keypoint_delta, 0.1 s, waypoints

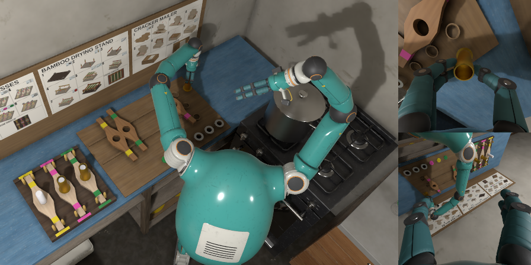R 307 964 808, -66 75 12, -68 -51 -53, 126, tips 0 -75 146, 12 74 147, -12 74 147. L 145 1476 1304, -1 100 0, 2 0 100, 28, tips 0 23 145, 12 -22 147, -12 -21 147. Base. Camera 1600, 11 83 54, 99 -13 0

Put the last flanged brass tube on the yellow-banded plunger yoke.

R500500500i500500500m500500500 L514484439502500486502499514t500483494i500514495m500512496 B500500500
